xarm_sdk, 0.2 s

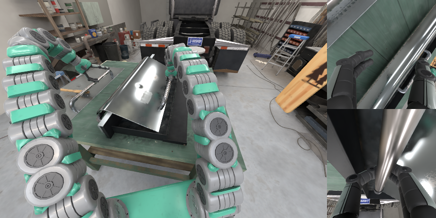R 861 -229 1002, 41 -11 -91, 19 98 -3, 0, tips 0 -6 142, 12 -1 144, -12 4 145. L 809 307 1118, 32 -40 -86, 33 -80 50, 98, tips 0 89 138, 12 -26 146, -12 -26 147. Camera 31 -15 1495, 70 -13 -70, -18 -98 0
right.set_servo_cartesian([861.4, -229.2, 1001.6, -178.0, 25.0, 170.0])
right.set_gripper_position(0)
right.move_thumb(0.0, -6.0, 142.4)
right.move_index(11.5, -1.2, 143.8)
right.move_middle(-11.5, 3.7, 145.1)
left.set_servo_cartesian([809.2, 307.1, 1117.7, 149.9, -7.3, 26.6])
left.set_gripper_position(664)
left.move_thumb(0.0, 89.4, 138.3)
left.move_index(11.5, -26.1, 146.2)
left.move_middle(-11.5, -26.1, 146.5)

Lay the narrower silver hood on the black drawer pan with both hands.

right.set_servo_cartesian([860.3, -230.4, 1003.7, -177.9, 25.0, 170.0])
right.move_thumb(0.0, 10.1, 133.2)
right.move_index(11.5, -15.2, 136.6)
right.move_middle(-11.5, -9.0, 138.8)
left.set_servo_cartesian([812.4, 345.0, 1114.4, 152.8, -7.8, 35.2])
left.set_gripper_position(659)
left.move_thumb(0.0, 88.8, 139.1)
left.move_index(11.5, -26.0, 146.3)
left.move_middle(-11.5, -26.8, 145.9)
